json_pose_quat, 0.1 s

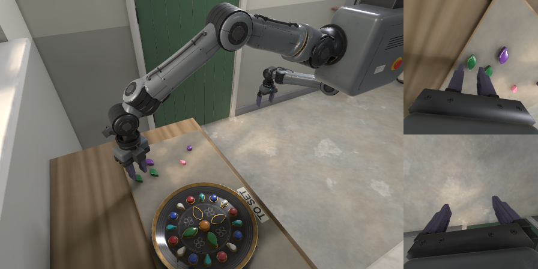R 529 -81 577, 0 0 -100, 0 100 0, 94. L 72 872 838, 0 0 -100, 37 -93 0, 31. Base. Camera -474 922 1410, 68 -36 -64, -47 -88 -1
{"right": {"position": [0.529, -0.081, 0.577], "rotation": [0.000, 0.000, 1.000, -0.001], "gripper": 0.094}, "left": {"position": [0.072, 0.872, 0.838], "rotation": [0.002, 0.982, 0.190, 0.000], "gripper": 0.031}, "base": [0.000, 0.000, 0.000]}

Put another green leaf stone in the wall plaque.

{"right": {"position": [0.528, -0.081, 0.577]}, "left": {"position": [0.078, 0.874, 0.833], "rotation": [0.001, 0.981, 0.194, 0.000]}}
